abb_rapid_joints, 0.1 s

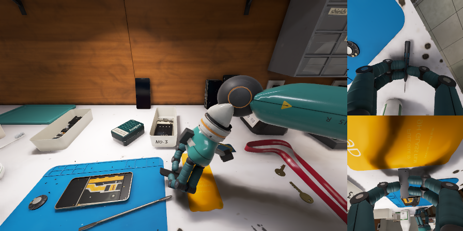R joints 52 37 -55 99 -111 67 58, 406 -3 765, -3 49 -87, -100 -4 2, 13, tips 0 -17 129, 12 13 130, -12 13 131. L joints 55 91 -83 124 -113 52 -166, 298 374 756, 2 -1 -100, -76 65 -2, 2, tips 0 12 130, 12 -8 131, -12 -8 131. Torso joints 470. Base. Head -1 29. Camera 199 -1 1048, 88 -1 -48, -1 -100 0
T_ROB_R: MoveAbsJ [52.2,36.5,-54.7,99.4,-110.6,66.7,58.0], vmax, fine, tool0;
T_ROB_R: g_MoveTo 12.5;
T_ROB_R: Set_thumb [0.0,-16.9,129.3];
T_ROB_R: Set_index [11.5,12.8,130.5];
T_ROB_R: Set_middle [-11.5,12.5,130.6];
T_ROB_L: MoveAbsJ [54.6,91.1,-82.5,124.1,-113.0,52.3,-165.7], vmax, fine, tool0;
T_ROB_L: g_MoveTo 2.2;
T_ROB_L: Set_thumb [0.0,11.5,129.8];
T_ROB_L: Set_index [11.5,-7.9,130.5];
T_ROB_L: Set_middle [-11.5,-7.6,131.0];
Set_torso [470.0];
Set_base [0.0,0.0,0.0];
Set_head [-0.6,28.5];

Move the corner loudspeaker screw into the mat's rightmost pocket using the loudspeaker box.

T_ROB_R: MoveAbsJ [51.6,37.9,-54.3,100.1,-109.8,66.6,57.1], vmax, fine, tool0;
T_ROB_R: g_MoveTo 0.0;
T_ROB_R: Set_thumb [0.0,-14.9,128.0];
T_ROB_R: Set_index [11.5,11.0,129.4];
T_ROB_R: Set_middle [-11.5,9.7,128.9];
T_ROB_L: g_MoveTo 0.1;
T_ROB_L: Set_thumb [0.0,7.1,127.0];
T_ROB_L: Set_index [11.5,-3.9,128.4];
T_ROB_L: Set_middle [-11.5,-2.9,128.6];
Set_base [0.1,-0.1,0.0];
Set_head [-0.6,28.3];
